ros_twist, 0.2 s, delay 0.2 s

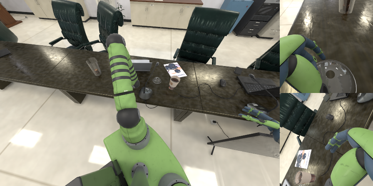R 581 -93 1124, -1 95 -31, 91 -12 -40, 118, tips 15 -28 141, 23 110 144, 6 110 144. L 259 683 769, 28 41 -87, 83 -56 0, 77, tips 15 23 143, 15 -105 144, 7 -33 81. Camera 13 60 1593, 32 46 -83, 83 -56 0

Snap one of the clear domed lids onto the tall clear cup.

right_twist: {linear: {x: 0.000, y: 0.000, z: 0.000}, angular: {x: 0.00, y: 0.00, z: 0.00}}
right_gripper: {position: 0.118}
right_thumb: {thumb_x: 0.000, thumb_y: 0.000, thumb_z: 0.000}
right_index: {index_x: 0.000, index_y: 0.000, index_z: 0.000}
right_middle: {middle_x: 0.000, middle_y: 0.000, middle_z: 0.000}
left_twist: {linear: {x: 0.000, y: 0.000, z: 0.000}, angular: {x: 0.00, y: 0.00, z: 0.00}}
left_gripper: {position: 0.076}
left_thumb: {thumb_x: 0.000, thumb_y: 0.000, thumb_z: 0.000}
left_index: {index_x: 0.000, index_y: 0.009, index_z: 0.000}
left_middle: {middle_x: 0.000, middle_y: 0.000, middle_z: 0.000}
